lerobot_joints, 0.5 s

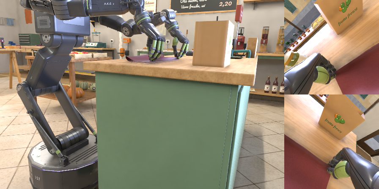R joints 76 15 -68 49 53 -69 34, 683 -129 903, -15 2 -99, 99 -1 -15, 0, tips 16 38 125, 22 51 126, 4 53 125, -13 50 122, -28 52 110. L joints 67 4 -30 42 22 -76 16, 697 143 901, -14 1 -99, -99 1 14, 0, tips 16 -40 124, 22 -54 126, 4 -48 124, -13 -51 122, -29 -53 110. Torso joints 409. Camera 1068 -929 948, -46 86 -23, 88 48 2
{"right_j1.pos": 75.9, "right_j2.pos": 14.7, "right_j3.pos": -68.0, "right_j4.pos": 49.2, "right_j5.pos": 53.1, "right_j6.pos": -69.5, "right_j7.pos": 34.1, "right_grip.pos": 0, "right_thumb_x.pos": 16.0, "right_thumb_y.pos": 37.9, "right_thumb_z.pos": 124.7, "right_index_x.pos": 21.8, "right_index_y.pos": 51.2, "right_index_z.pos": 125.9, "right_middle_x.pos": 4.0, "right_middle_y.pos": 52.6, "right_middle_z.pos": 125.4, "right_ring_x.pos": -12.8, "right_ring_y.pos": 50.5, "right_ring_z.pos": 121.9, "right_little_x.pos": -28.2, "right_little_y.pos": 52.3, "right_little_z.pos": 109.6, "left_j1.pos": 66.9, "left_j2.pos": 4.3, "left_j3.pos": -30.1, "left_j4.pos": 42.4, "left_j5.pos": 21.9, "left_j6.pos": -76.0, "left_j7.pos": 16.0, "left_grip.pos": 0, "left_thumb_x.pos": 15.5, "left_thumb_y.pos": -40.0, "left_thumb_z.pos": 124.1, "left_index_x.pos": 21.5, "left_index_y.pos": -53.6, "left_index_z.pos": 126.5, "left_middle_x.pos": 4.3, "left_middle_y.pos": -47.9, "left_middle_z.pos": 124.0, "left_ring_x.pos": -12.8, "left_ring_y.pos": -50.6, "left_ring_z.pos": 122.0, "left_little_x.pos": -28.5, "left_little_y.pos": -52.9, "left_little_z.pos": 110.1, "t1.pos": 409.3}

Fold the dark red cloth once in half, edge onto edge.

{"right_j1.pos": 74.8, "right_j2.pos": 17.6, "right_j3.pos": -71.1, "right_j4.pos": 54.7, "right_j5.pos": 47.8, "right_j6.pos": -62.9, "right_j7.pos": 40.6, "right_grip.pos": 28, "right_thumb_x.pos": 14.9, "right_thumb_y.pos": 25.6, "right_thumb_z.pos": 124.5, "right_index_x.pos": 21.0, "right_index_y.pos": 68.8, "right_index_z.pos": 125.2, "right_middle_x.pos": 4.0, "right_middle_y.pos": 67.4, "right_middle_z.pos": 125.6, "right_ring_x.pos": -12.5, "right_ring_y.pos": 68.1, "right_ring_z.pos": 121.6, "right_little_x.pos": -27.7, "right_little_y.pos": 69.7, "right_little_z.pos": 109.6, "left_j1.pos": 61.8, "left_j2.pos": 6.8, "left_j3.pos": -30.4, "left_j4.pos": 51.4, "left_j5.pos": 19.2, "left_j6.pos": -71.2, "left_j7.pos": 18.9, "left_grip.pos": 28, "left_thumb_x.pos": 15.2, "left_thumb_y.pos": -26.0, "left_thumb_z.pos": 124.2, "left_index_x.pos": 21.1, "left_index_y.pos": -67.8, "left_index_z.pos": 125.2, "left_middle_x.pos": 3.9, "left_middle_y.pos": -68.4, "left_middle_z.pos": 125.1, "left_ring_x.pos": -12.6, "left_ring_y.pos": -67.4, "left_ring_z.pos": 121.7, "left_little_x.pos": -28.0, "left_little_y.pos": -69.3, "left_little_z.pos": 109.4, "t1.pos": 409.6}
